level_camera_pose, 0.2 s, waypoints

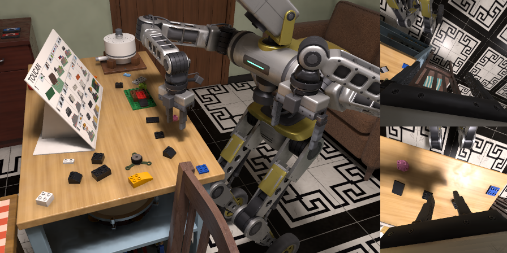R -33 610 894, 0 100 0, 75 1 -66, 46. L 268 482 671, 0 100 0, 58 0 -82, 110. Base. Camera 1509, 1 57 82, 100 -2 0
R492653473500600500575501434046 L567621418500600500558500418110 B500500500

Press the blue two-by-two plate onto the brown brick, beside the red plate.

R499653460500600499557500418046
